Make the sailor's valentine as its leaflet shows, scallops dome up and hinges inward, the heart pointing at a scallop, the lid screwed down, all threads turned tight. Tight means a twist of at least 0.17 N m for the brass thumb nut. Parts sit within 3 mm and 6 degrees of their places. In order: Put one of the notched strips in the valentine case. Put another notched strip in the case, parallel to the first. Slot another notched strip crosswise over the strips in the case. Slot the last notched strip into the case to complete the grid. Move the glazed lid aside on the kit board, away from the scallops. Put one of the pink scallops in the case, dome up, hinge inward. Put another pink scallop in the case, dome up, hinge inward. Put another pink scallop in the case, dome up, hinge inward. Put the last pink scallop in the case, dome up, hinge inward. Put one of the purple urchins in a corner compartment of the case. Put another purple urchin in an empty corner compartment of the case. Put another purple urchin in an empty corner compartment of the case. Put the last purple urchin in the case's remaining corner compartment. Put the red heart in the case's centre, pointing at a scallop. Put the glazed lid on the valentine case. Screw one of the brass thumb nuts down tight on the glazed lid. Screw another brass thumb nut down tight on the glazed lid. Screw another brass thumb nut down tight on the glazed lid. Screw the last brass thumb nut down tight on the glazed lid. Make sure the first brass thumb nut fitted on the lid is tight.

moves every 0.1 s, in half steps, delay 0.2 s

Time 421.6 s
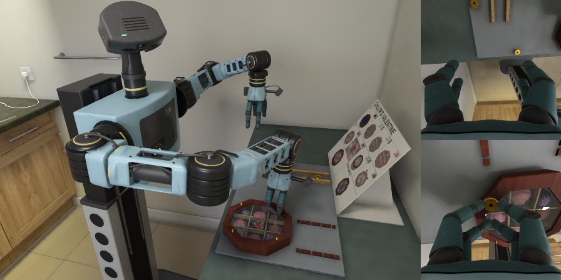C525 R545645436492600504454500411018t519483631i519518631m481506628r481495628e496581379 L539605514500600500466500406106t519561631i519439631m481439631r481561631e494574570

R515498507500638500500
R516498502500638500500
R516498498500638500500
R516498494500640500500
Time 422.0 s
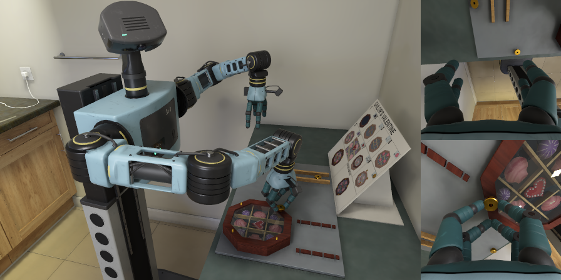C525 R548645438498600508403500474018t519483631i519517631m481506628r481495628e496580379 L539605514500600500466500406106t519561631i519439631m481439631r481561631e494574570

R515498490500640500500
R513498487498640500500
R510498483498638500500
R506498481498638500500
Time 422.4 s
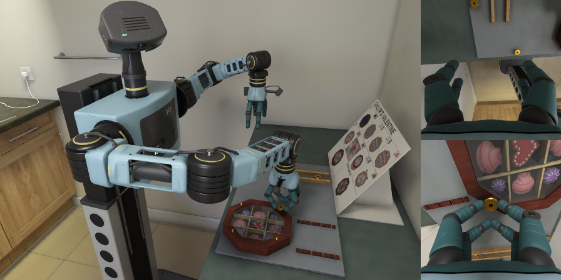C525 R551645438504600507416500554018t519483631i519517631m481506628r481495628e496579379 L539605514500600500466500406106t519561631i519439631m481439631r481561631e494574570

R502496480500638500500
R498496478500638500500
R496496480500632500500
R494498484498592500500
